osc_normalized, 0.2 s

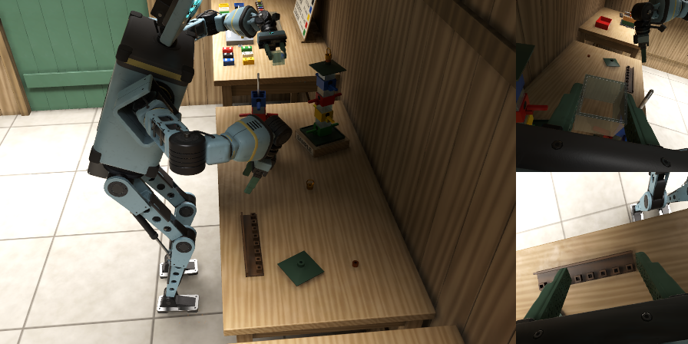R 342 -393 974, -44 1 -90, 1 100 0, 80. L 497 158 1147, 13 -95 -29, -99 -14 0, 47. Base. Camera 287 -1628 1968, 6 79 -61, 100 -8 -1

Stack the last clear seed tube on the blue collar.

[0.000, 0.000, 0.000, 0.000, 0.000, 0.000, -0.46, -0.123, -0.114, 0.103, 0.175, -0.001, -0.196, 0.30, 0.000, 0.000, 0.000]
